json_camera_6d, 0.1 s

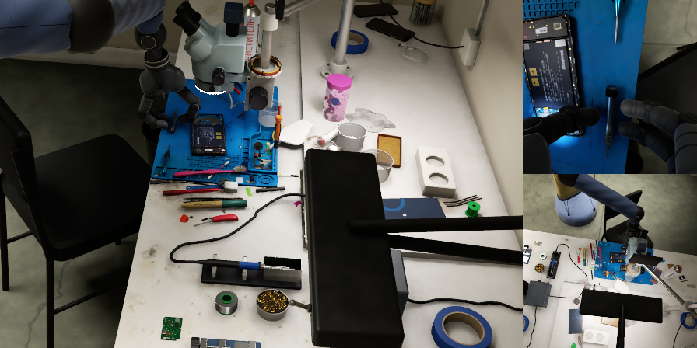R -226 -131 1926, 13 75 65, -99 9 9, 24, tips 0 -24 159, 15 23 159, -15 22 160. Camera 1888, 8 -78 -62
{"arm": {"position": [-0.226, -0.131, 1.926], "rotation": [-0.011, 0.657, -0.753, -0.991, 0.092, 0.095], "gripper": 0.024, "thumb": [0.000, -0.024, 0.159], "index": [0.015, 0.023, 0.159], "middle": [-0.015, 0.022, 0.160]}}

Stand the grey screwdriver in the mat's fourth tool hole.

{"arm": {"position": [-0.225, -0.127, 1.929], "rotation": [-0.011, 0.659, -0.752, -0.991, 0.094, 0.097], "gripper": 0.024, "thumb": [0.000, -0.024, 0.159], "index": [0.015, 0.023, 0.160], "middle": [-0.015, 0.022, 0.160]}}
